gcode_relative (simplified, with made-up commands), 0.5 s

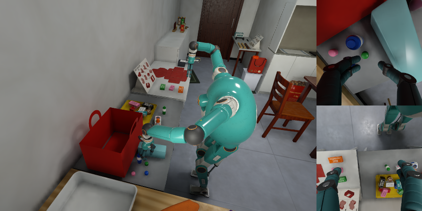R 298 -321 390, 0 0 -100, 0 100 0, 126, tips 0 -75 146, 12 74 147, -12 74 147. L 469 418 82, 1 0 -100, -51 -86 -1, 40, tips 0 29 146, 12 -28 147, -12 -28 146. Base. Camera 254 1112 986, 18 -80 -57, -97 -24 3

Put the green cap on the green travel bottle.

T2 G91 G1 X4.2 Y11.5 Z-30.3 A-0.3 B0.3 C-2.7 S40.2
